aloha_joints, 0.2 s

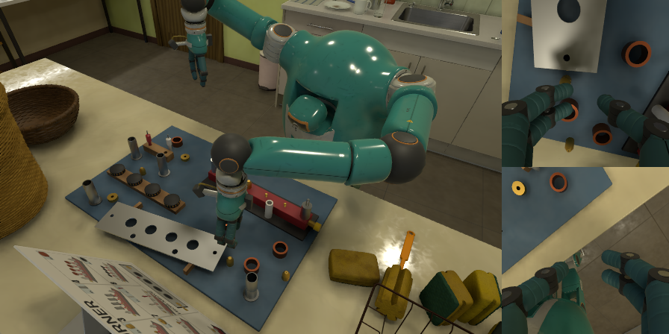R joints 94 99 -54 126 -62 101 -17, 323 -312 212, 0 0 -100, -32 -95 0, 34, tips 0 -27 146, 12 25 147, -12 25 147. L joints 101 48 -75 72 -83 91 -104, 569 155 95, -1 -1 -100, -86 -50 1, 25, tips 0 21 146, 12 -21 147, -12 -21 147. Torso joints 468. Base. Camera 833 493 683, -50 -54 -67, -75 66 2
[1.754, 0.836, -1.317, 1.264, -1.442, 1.586, -1.810, 0.20, 0.000, 0.021, 0.146, 0.012, -0.021, 0.147, -0.012, -0.021, 0.147, 1.645, 1.731, -0.935, 2.201, -1.080, 1.757, -0.295, 0.27, 0.000, -0.027, 0.146, 0.012, 0.025, 0.147, -0.012, 0.025, 0.147, 0.468, 0.000, 0.000, 0.000]

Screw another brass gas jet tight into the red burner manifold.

[1.732, 0.807, -1.336, 1.174, -1.463, 1.561, -1.737, 0.20, 0.000, 0.021, 0.146, 0.012, -0.022, 0.147, -0.012, -0.021, 0.147, 1.645, 1.731, -0.936, 2.200, -1.080, 1.757, -0.295, 0.28, 0.000, -0.027, 0.146, 0.012, 0.025, 0.147, -0.012, 0.025, 0.147, 0.468, 0.000, 0.000, 0.000]
